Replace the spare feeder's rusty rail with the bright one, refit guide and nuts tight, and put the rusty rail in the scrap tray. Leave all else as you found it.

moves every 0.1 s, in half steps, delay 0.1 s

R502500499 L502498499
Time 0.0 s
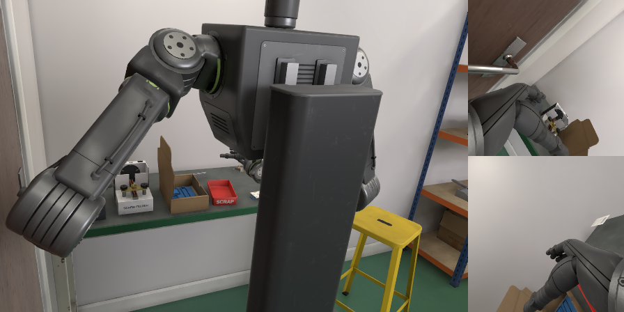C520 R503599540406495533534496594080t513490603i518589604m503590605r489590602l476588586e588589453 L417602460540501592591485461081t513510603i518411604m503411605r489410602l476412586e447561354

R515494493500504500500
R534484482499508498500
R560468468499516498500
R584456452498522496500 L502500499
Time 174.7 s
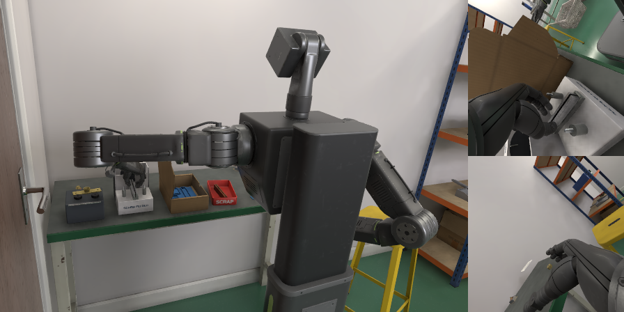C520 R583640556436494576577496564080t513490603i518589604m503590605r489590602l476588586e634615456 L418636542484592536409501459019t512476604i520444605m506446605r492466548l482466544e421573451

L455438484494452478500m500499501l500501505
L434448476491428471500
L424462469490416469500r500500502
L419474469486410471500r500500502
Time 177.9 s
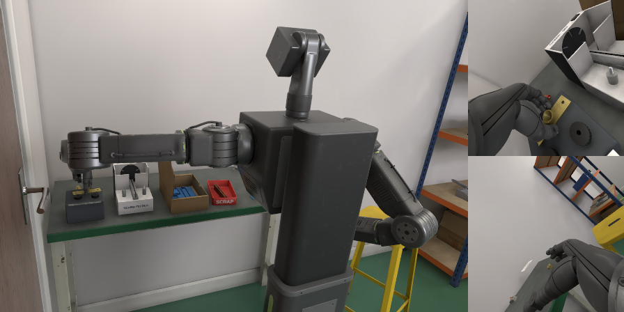C520 R583640556436494576577496564080t513490603i518589604m503590605r489590602l476588586e634615456 L382640527500600500528500404029t512481604i520440605m506439606r492466555l482467550e422572444

Lt500495500
Lt500495500i500505500m500506500
Lt500496500i499500500
Lt500496500
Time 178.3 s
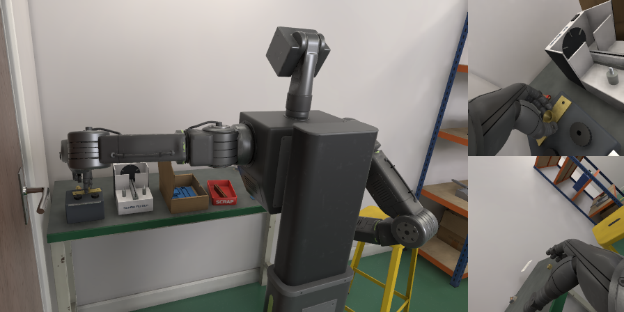C520 R583640556436495576577496564080t513490603i518589604m503590605r489590602l476588586e634615456 L382640527500600500528500404018t513476605i520445606m506446606r492466555l482467550e422572444

Lt501495498i499504499m499503498
Lt501488496i499507498m499507496r500500498l500500498
L502496499t502484494i499510497m499510495
L502480499r500500497l501500498
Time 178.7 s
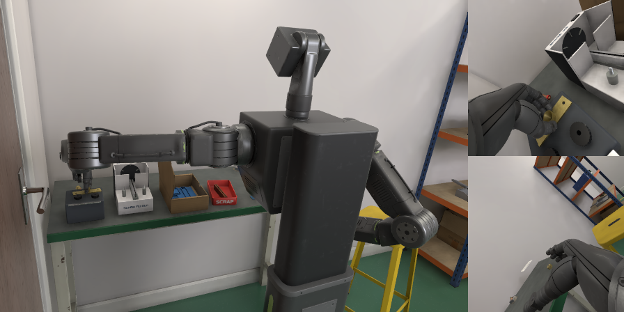C520 R583640556436494576577496564080t513490603i518589604m503590605r489590602l476588586e634615456 L381640527500600500528500404013t513473604i519447605m505449604r492466554l482467548e422572444

L504464500t501485495l501500498
L512450503t501485495r500500498
L525446506500502500500m500507498r500500498l500500498
L552448513500504500500r500500498l500500498
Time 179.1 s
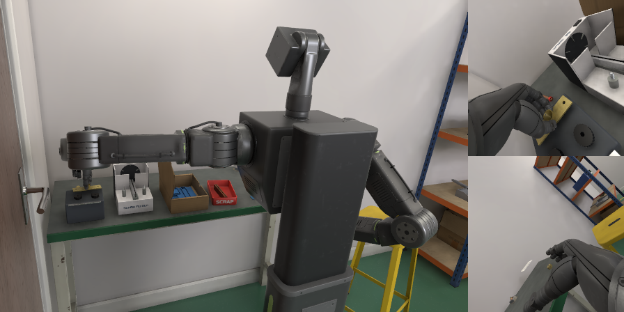C520 R583640556436494576577496564080t513490603i518589604m503590605r489590602l476588586e634615456 L383633528500600500527500404013t513473604i520447605m505449604r492466552l483467546e422570442

L581452522500508500500
L608460527500510500500r500500498l500499498
L621470532500514500500
L627488531500514500500
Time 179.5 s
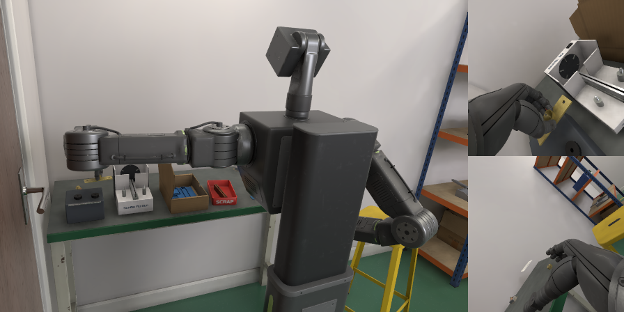C520 R583640556436494576577496564080t513490603i518589604m503590605r489590602l476588586e634615456 L398626532499600500522500403012t513473604i520447605m505449605r492466549l482467544e423569438

L625506532500514500500m500507497r500499498l500499499
L608520527499512498500
L585526522501508497500
L552530513
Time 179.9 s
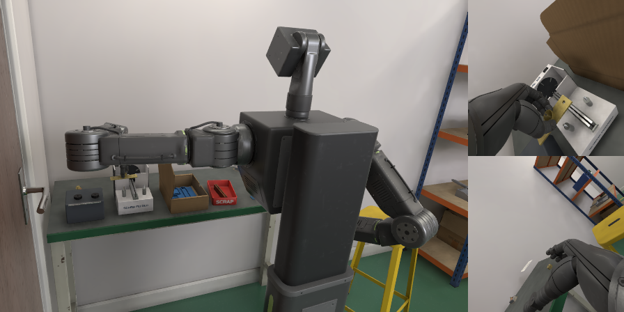C520 R583640556436494576577496564080t513490603i518589604m503590605r489590602l476588586e634615456 L416628536499600500516500401012t513473604i520447605m506449605r492466548l482466543e422570440

L527532505i499507498r499499499l500499499
L509524500500502500500
hold
hold
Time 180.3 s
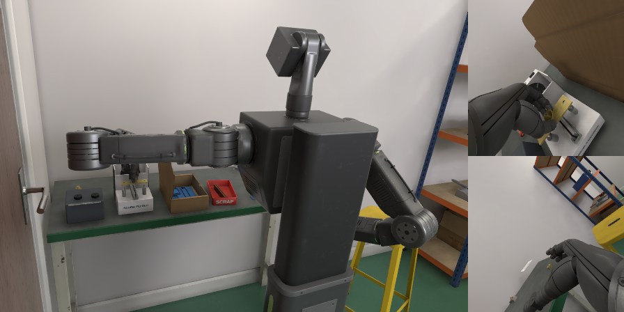C520 R583640556436495576577496564080t513490603i518589604m503590605r489590602l476588586e634615456 L420633537500600500514500401012t513473604i520448605m506449605r491465547l482465542e422571442

hold
hold
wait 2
L502502499504496505500
L504506498507492510500
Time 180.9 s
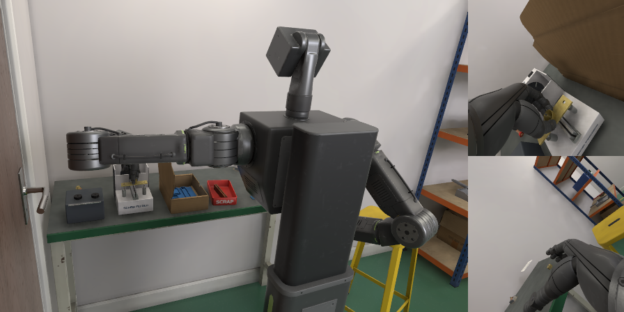C520 R583640556436494576577496564080t513490603i518589604m503590605r489590602l476588586e634615456 L420633537499600500515501401012t513473604i520448605m506449605r491465547l482465542e422571442

L504508498507492510500
L504506498
L504508498
L502512499
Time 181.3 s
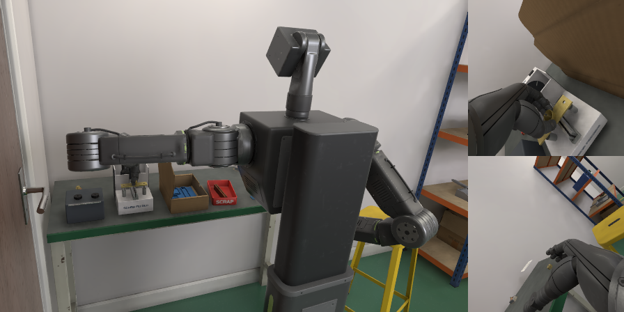C520 R583640556436494576577496564080t513490603i518589604m503590605r489590602l476588586e634615456 L420635537495600503518504402012t513473604i520448605m506449605r491465547l482465542e422571441

L503510501
hold
hold
L502498499m499508496r500499500
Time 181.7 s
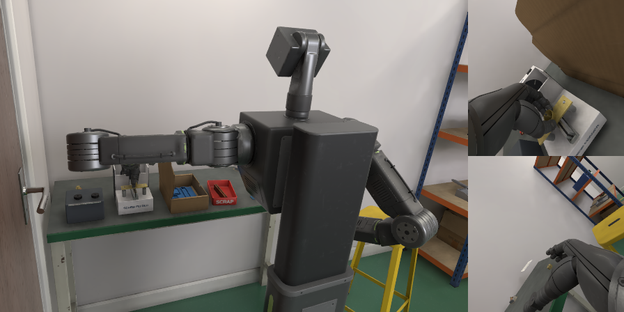C520 R583640556436494576577496564080t513490603i518589604m503590605r489590602l476588586e634615456 L420636537495600503518504402012t513473604i520448605m506449605r491465547l482465542e422572441

hold
hold
L502502499
L502508499
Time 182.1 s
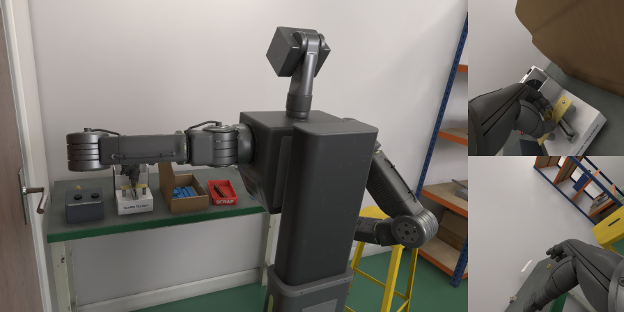C520 R583640556436494576577496564080t513490603i518589604m503590605r489590602l476588586e634615456 L420636537495600503518504402012t513473604i520448605m505449605r491464547l482465542e422572441

L502512499
L503512501
L503508501
hold
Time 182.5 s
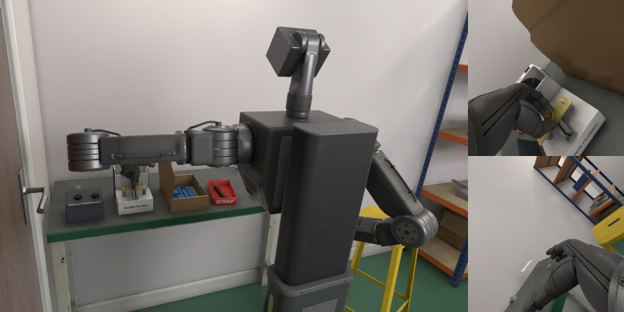C520 R583640556436494576577496564080t513490603i518589604m503590605r489590602l476588586e634615456 L420638537495600503518504402012t513473604i520448605m505449605r491464547l482465542e422572442

hold
Lt501488497i500505499m500505498
Lt500496499i500502500m500502499
Lt500501500i500499500m500499500
Lt500501500m500499500
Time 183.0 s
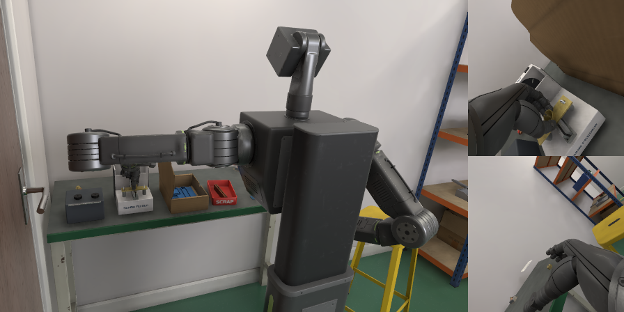C520 R583640556436494576577496564080t513490603i518589604m503590605r489590602l476588586e634615456 L420638537495600504518504402014t513474604i520448605m505449605r491464547l482465542e422572442

Lt500502500i500497500m500498500
Lt500502500i500497500m500498500
Lt500504500i500495500m500496500
Li500494501
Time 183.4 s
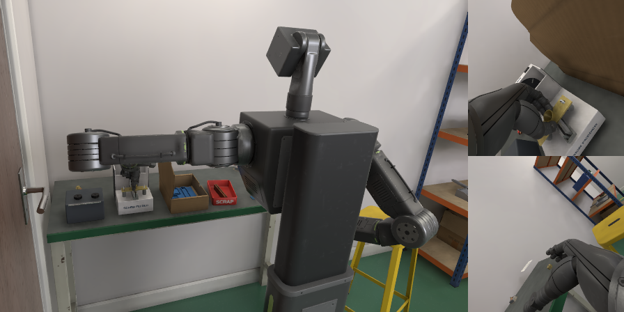C520 R583640556436494576577496564080t513490603i518589604m503590605r489590602l476588586e634615456 L420639537495600503518504402019t513477604i520446604m505446605r491464547l482465542e422572442

Lt500502500i500494501
Li500497500m500497500r500501501l500501501
L502496499t500501500i500501500l501502502
L502478499i500501500r500502505l500501503
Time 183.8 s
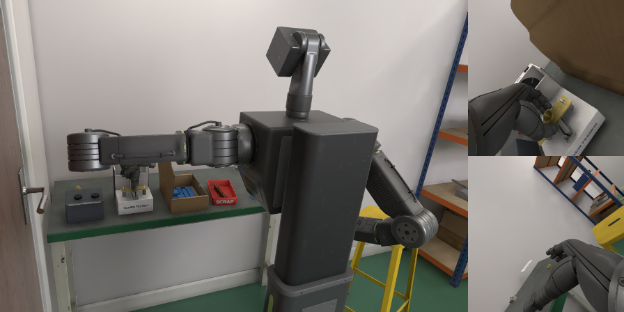C520 R583640556436494576577496564080t513490603i518589604m503590605r489590602l476588586e634615456 L420639537495600503518504402025t513479604i520440605m505443605r491465547l482465543e422572442

L498458496500494500500r500501504l501502504
L477454484502474499500l500501505
L449462466501450497500r500499503
L421478449499424494500r500499503
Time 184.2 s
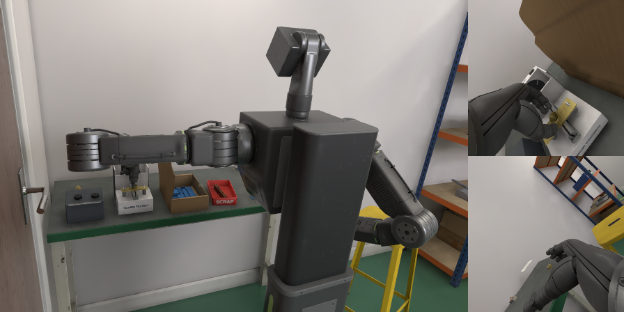C520 R583640556436494576577496564080t513490603i518589604m503590605r489590602l476588586e634615456 L417632535495600503530504405026t512480604i520441605m505442605r492466552l482467548e423571439

L403486439499408494500r500500502
L399492435499402494500r500500502l501500501
L400492436499404494500
L420492447498420496500r500501501
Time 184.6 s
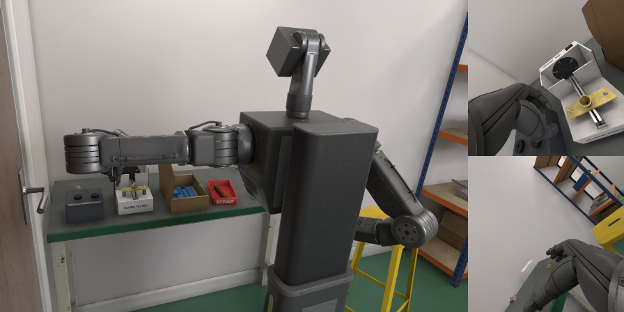C520 R583640556436494576577496564080t513490603i518589604m503590605r489590602l476588586e634615456 L402631526498600501571502429026t512480604i520441605m505442605r492465554l482467549e424570435

L440494462496440497500
L468496478497466499500
hold
hold
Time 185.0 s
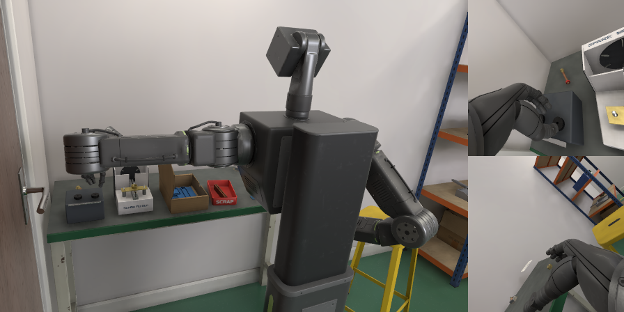C520 R583640556436494576577496564080t513490603i518589604m503590605r489590602l476588586e634615456 L392630519501600500590499456026t512480604i520441605m505442605r492466555l482467550e424570435

hold
hold
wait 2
L502520499501498502500t500502500i500498500m500498500
L502538499
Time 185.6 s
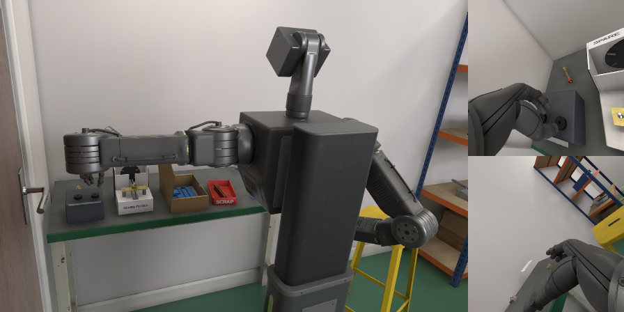C520 R583640556436494576577496564080t513490603i518589604m503590605r489590602l476588586e634615456 L392632519500600500591500457027t512480604i520440605m505441605r492466555l482467550e424570435

L502548499i500499500
L502542499
L503532501
L504526498
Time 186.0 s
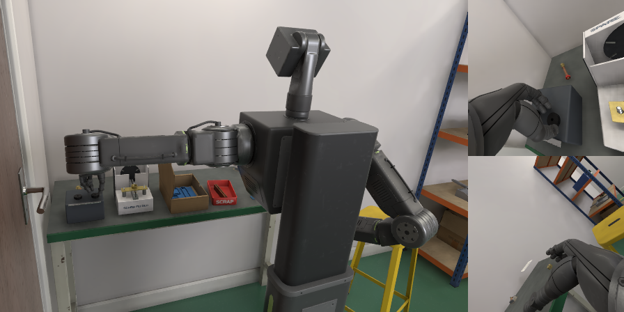C520 R583640556436495576577496564080t513490603i518589604m503590605r489590602l476588586e634615456 L392639519500600500591500458029t512481604i520440605m505440605r492466555l482467550e423571437

L503514501
hold
hold
hold
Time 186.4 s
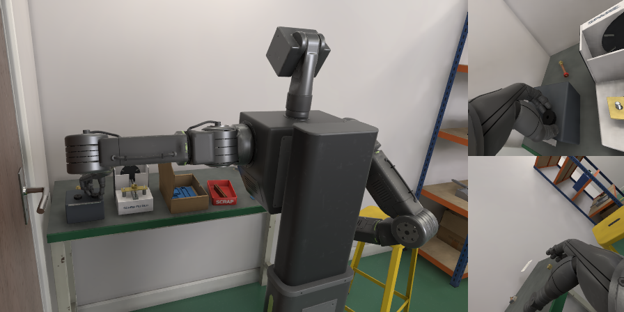C520 R583640556436494576577496564080t513490603i518589604m503590605r489590602l476588586e634615456 L392640519500600500591500458028t512481604i520441605m505440605r492466555l482467550e423572438

Lt500498500i500502500m500502500
Lt500495500i500505500m500504500
Lm500504500
Lt500496500i500505500m500504500
Lt500496500i500505500m500505500
Lt500498500i500501500m500501500
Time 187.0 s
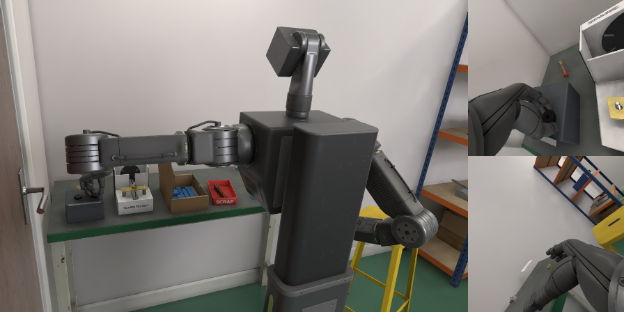C520 R583640556436494576577496564080t513490603i518589604m503590605r489590602l476588586e634615456 L392640519500600500591500458020t512478605i520446606m505445606r492466555l482467550e423572438

Lt501491498i499503499m500503499r500500499l500500499
Lt502484495i499505498m500505497r500500497l500500498
L502496499t502482494i499507497m500507496
L502480499i499509497m500509496l501500498
L504462500500502500500t501484495r500500498l501500498
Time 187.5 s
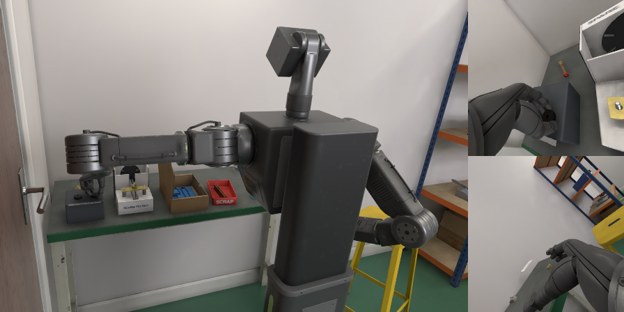C520 R583640556436494576577496564080t513490603i518589604m503590605r489590602l476588586e634615456 L392640519500600500591500458017t513475604i520446605m505444604r492466553l482467548e423571437

L511450506500508500500r500500498
L525448515500520500500r500500498l500500498
L552450531500542500500
L579454547500566500500i499508498m499509497r500500498l500500498
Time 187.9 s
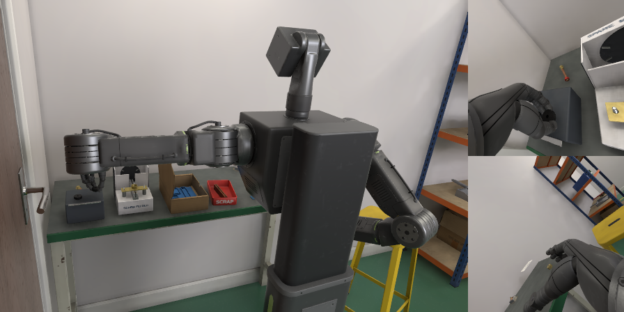C520 R583640556436494576577496564080t513490603i518589604m503590605r489590602l476588586e634615456 L394632520500600500588500452017t513475604i520447605m506444604r492467551l483467546e424570435

L601460561500586500500
L611470567500596500500
L617488571500600500500r500499498l500499499
L616506569502598499500
